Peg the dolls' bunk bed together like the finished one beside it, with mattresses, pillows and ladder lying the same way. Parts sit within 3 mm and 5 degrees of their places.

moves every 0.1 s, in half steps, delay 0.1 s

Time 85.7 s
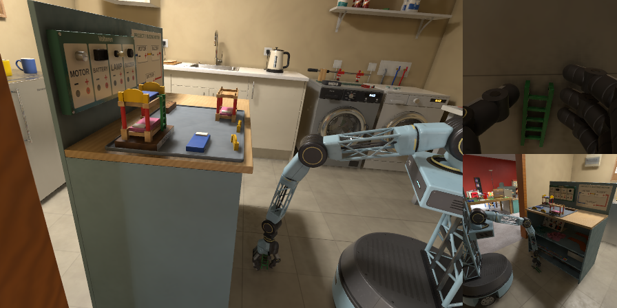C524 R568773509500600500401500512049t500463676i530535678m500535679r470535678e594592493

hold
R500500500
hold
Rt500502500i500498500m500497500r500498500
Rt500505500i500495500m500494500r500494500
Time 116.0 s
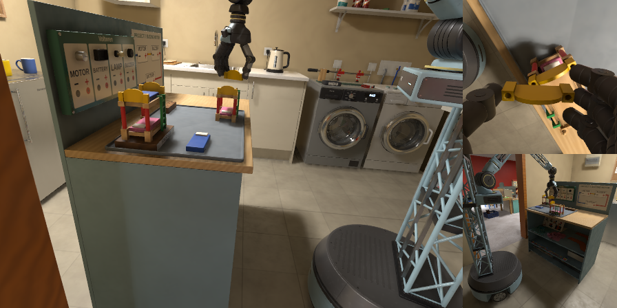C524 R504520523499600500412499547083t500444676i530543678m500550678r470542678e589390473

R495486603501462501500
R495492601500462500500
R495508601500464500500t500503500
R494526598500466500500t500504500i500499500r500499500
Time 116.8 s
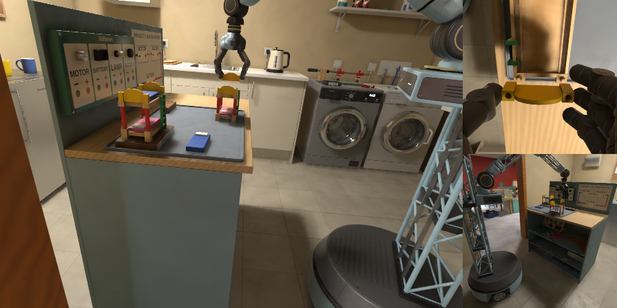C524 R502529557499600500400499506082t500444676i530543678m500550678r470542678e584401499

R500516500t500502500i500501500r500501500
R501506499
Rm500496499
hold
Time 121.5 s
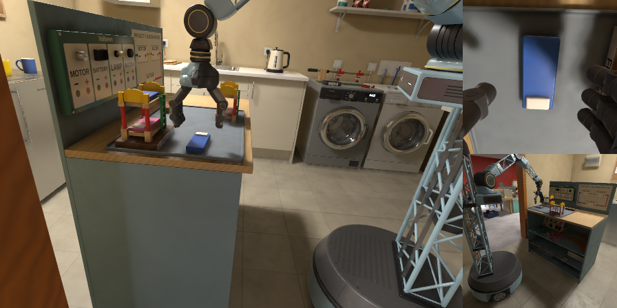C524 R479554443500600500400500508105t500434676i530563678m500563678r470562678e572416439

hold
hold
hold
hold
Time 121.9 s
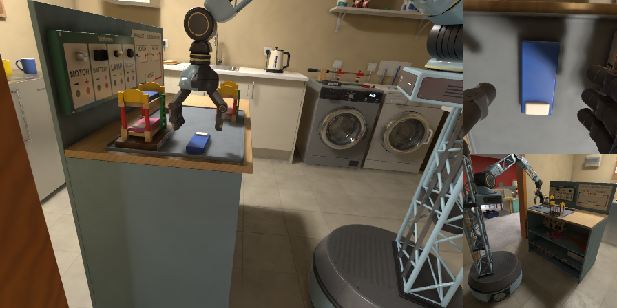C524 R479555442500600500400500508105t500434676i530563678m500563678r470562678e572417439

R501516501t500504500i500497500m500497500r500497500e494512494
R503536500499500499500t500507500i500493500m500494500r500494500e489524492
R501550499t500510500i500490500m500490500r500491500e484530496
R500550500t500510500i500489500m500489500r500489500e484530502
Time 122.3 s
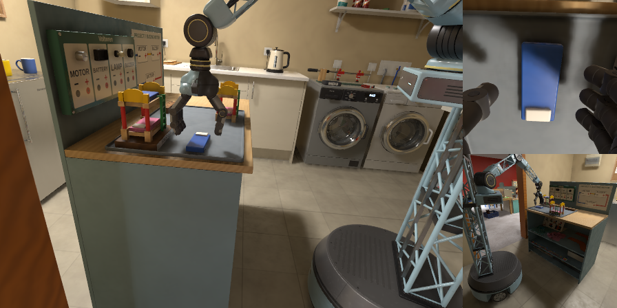C524 R479561442501600499400501508093t500440676i530557678m500557678r470557678e570421438

R501540501t500508500i500489500m500489500r500489500
R500526500t500506500i500489500m500489500r500489500
R500512500t500506500i500489500m500489500r500489500
R501504501t500508500i500489500m500488500r500488500
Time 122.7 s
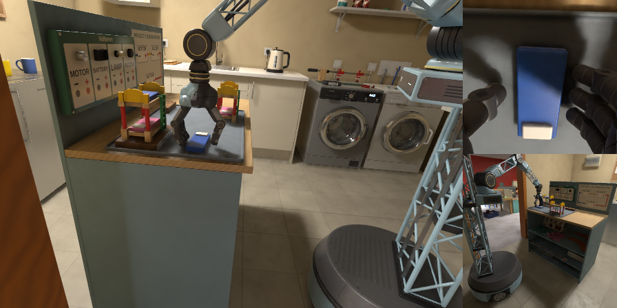C524 R479568442501600499400501508074t500447676i530545678m500545678r470545678e568425438

Rt500510500i500495500m500495500r500495500
Rt500511500i500495500m500495500r500495500
R500500500t500501500i500499500m500499500r500499500
Rt500502499i500496499m500496499r500495499
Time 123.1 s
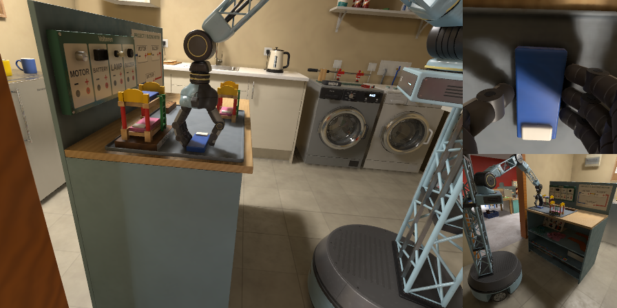C524 R479568442500600499400501508056t500458676i530537678m500537678r470537678e568425438

Rt500504499i500495499m500495499r500495499
Rt500507499i500495499m500494499r500494499
Rr500496499
Rt500507499i500496500r500495500
R500496500
R501480501m500495500
R501462504500504500500t500508499i500496499r500496499
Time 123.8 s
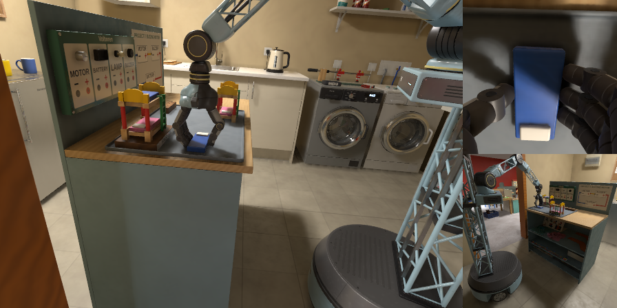C524 R479568442501600499400501508053t500458676i530534678m500534678r470534678e568425438

R504442515500514500500
R508430530500526500500
R511430544500540500500
R512440556500550500500
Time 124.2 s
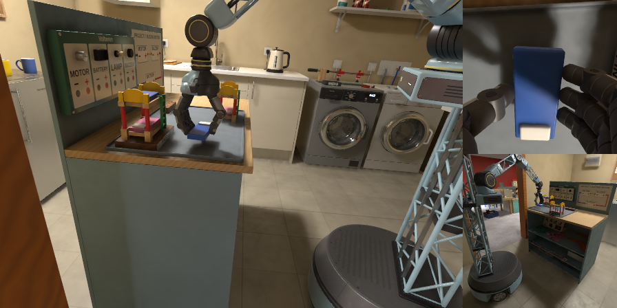C524 R480557445500600499402500518053t500457676i530534678m500534678r470534678e572417439

R514452561500554500500
R515460562501556499500
R514464563500556500500
R515468565500556500500
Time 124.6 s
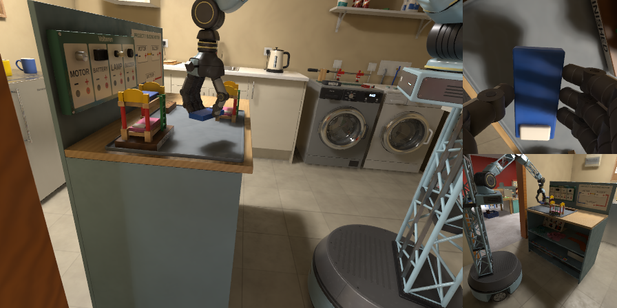C524 R483546458500600499416500555053t500457676i530534678m500534678r470534678e576410441

R515470565500558500500e507488501
R515470562500558500500e506492497
R515474562501556499500e504492501
R515474565501556499500e504492507
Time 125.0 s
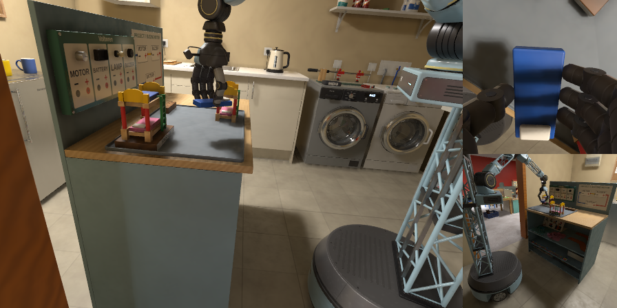C524 R486539472499600499448500585053t500457676i530534678m500534678r470534678e578406442

R515474565500558500500e503494508
R515474565500558500500e502496507
R515472565500558500500
R515472565500556500500
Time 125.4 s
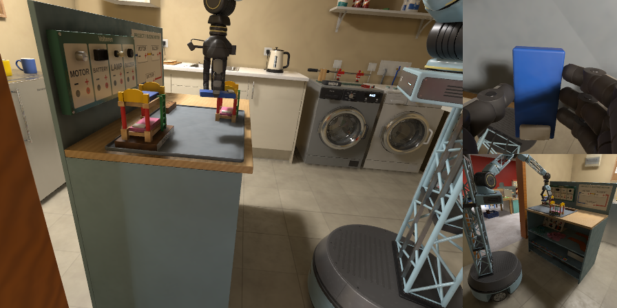C524 R489533486500600499489501599053t500457676i530534678m500534678r470534678e578405444

R515474565500556500500
R515474565501558499500
R515474562501558499500
R515472562500556500500
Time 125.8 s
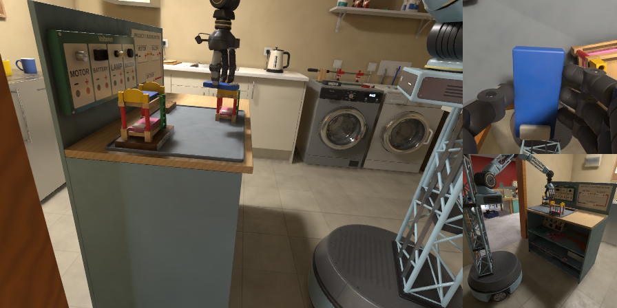C524 R492528500500600499533501594053t500457676i530534678m500534678r470534678e578404446

R515474565500556500500
R517474566500558500500e492510509
R515476565500558500500
R515478562501558499500
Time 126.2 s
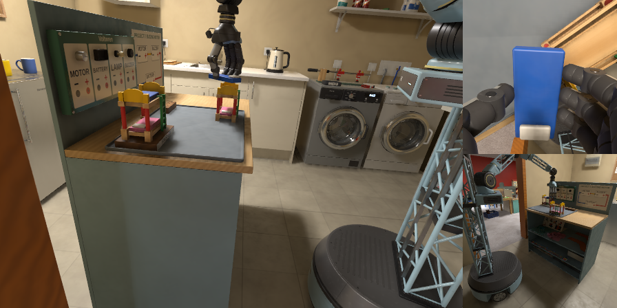C524 R495522514499600499570501571053t500457676i530534678m500534678r470534678e577405449

R515484565501558499500
R515490565500558500500
R515500565500558500500
R515512565500556500500
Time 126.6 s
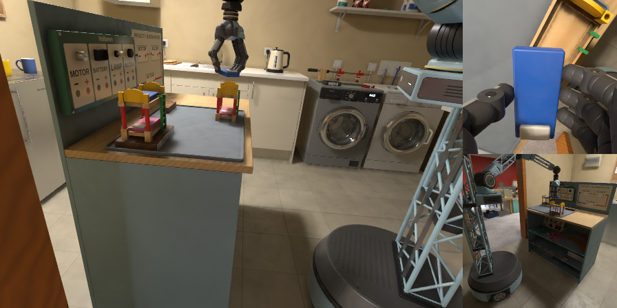C524 R499519530500600499596500529053t500457676i530534678m500534678r470534678e574409454

R511534552501546501500
R509552539503534500500e475540512
R505548521501520499500e480534506
R503534508500508500500e487522504
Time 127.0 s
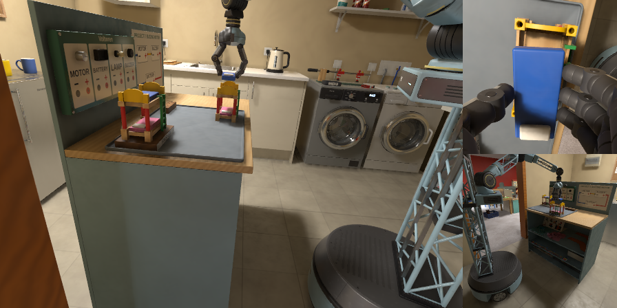C524 R501525539500600500600500499053t500457676i530534678m500534678r470534678e570415457

R503516503
hold
hold
hold
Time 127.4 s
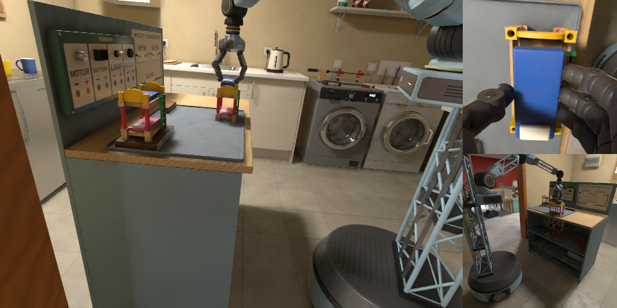C524 R501530541500600500600500495053t500457676i530534678m500534678r470534678e568418458

R503510500499500499500
R504524501499500496500
R501532501
R500530500
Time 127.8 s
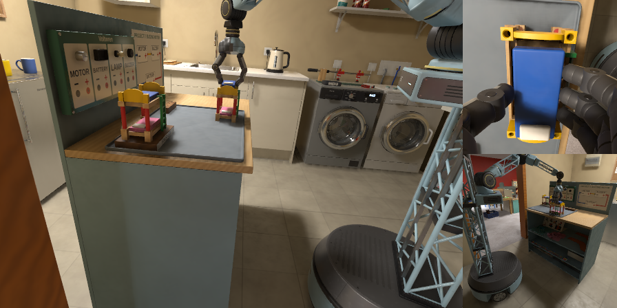C524 R501534541502600499600498495053t500457676i530534678m500534678r470534678e568419458

R501526499
R500522500
R500512500
hold
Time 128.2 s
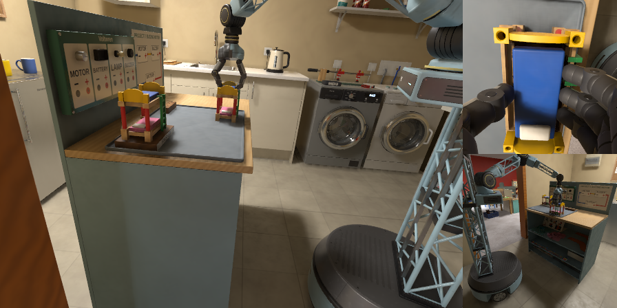C524 R501539541502600499600498496053t500457676i530534678m500534678r470534678e566422459

hold
hold
R500500500t500506499i500497499m500497499r500497499
Rt500502500i500499500m500499500r500499500
Rt500499500i500501500m500501500r500501500
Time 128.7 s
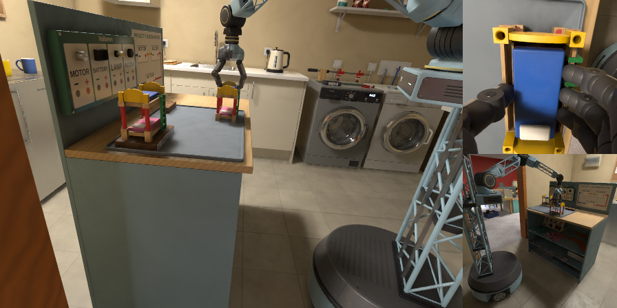C524 R501539541502600499600498496053t500457676i530534678m500534678r470534678e566422459

hold
Rt500499500i500501500m500501500r500501500
Rt500499500i500502500m500502500r500502500
Rt500496500i500508500m500508500r500508500
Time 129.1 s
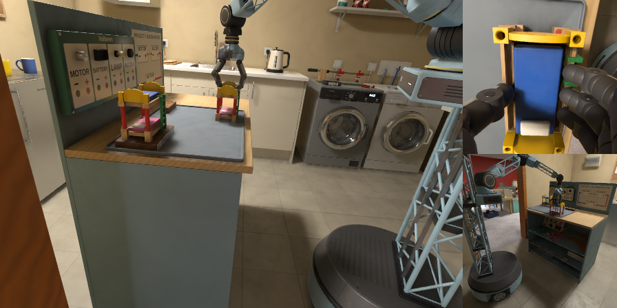C524 R501539541502600499600498496055t500456676i530535678m500535679r470535678e566422459

hold
Rt500498500
Rt500501500
R500496500t500502500
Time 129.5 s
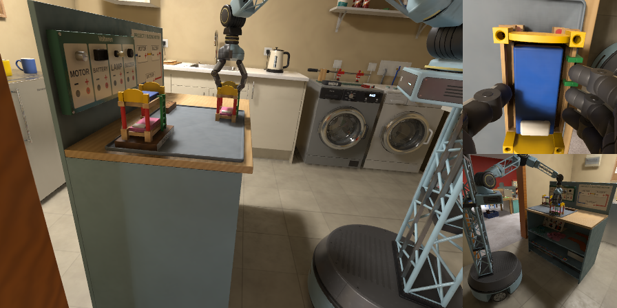C524 R501539541502600499600498496065t500454676i530542678m500542678r470542678e566422459

R500476500
R501452501
R507428498
R514416494e524458484
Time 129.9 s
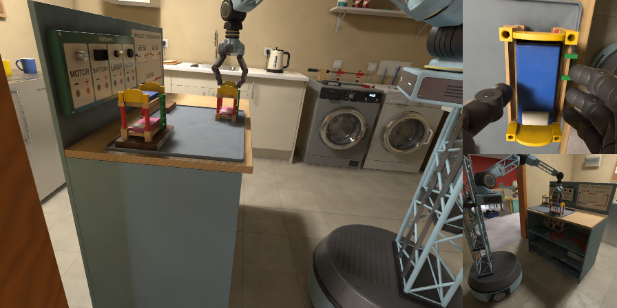C524 R502532541502600499600498495064t500455676i530542678m500542678r470542678e567420459

R529414487e531450474
R544424481
R546438481
R541456484
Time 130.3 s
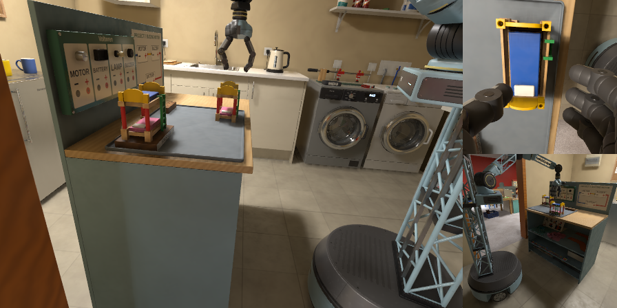C524 R509515538501600499600499496064t500455676i530542678m500542678r470542678e574408454

R524478490
hold
hold
hold
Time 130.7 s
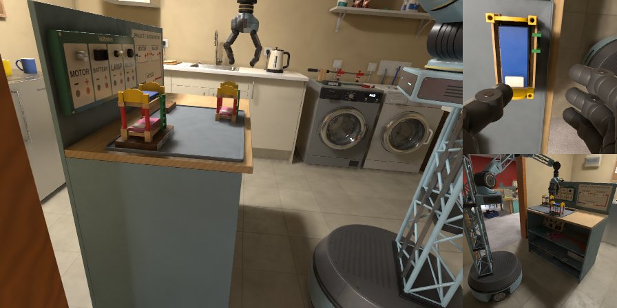C524 R513511536502600499600498496064t500455676i530542678m500542678r470542678e579402451

hold
hold
hold
hold
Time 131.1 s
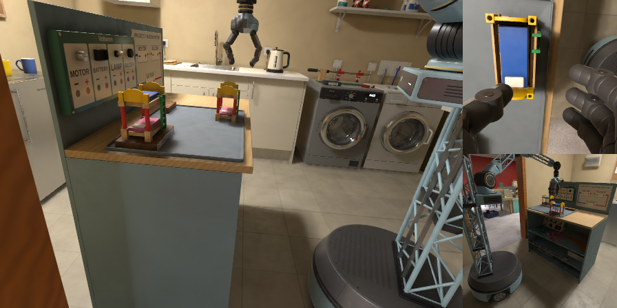C524 R513511536502600499600498496064t500455676i530542678m500542678r470542678e579402451

hold
hold
hold
hold
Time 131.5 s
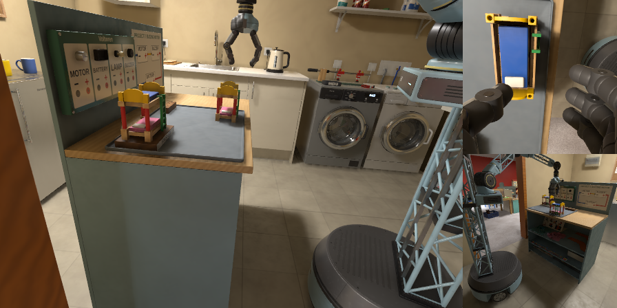C524 R513511536502600499600498496064t500455676i530542678m500542678r470542678e579402451

done
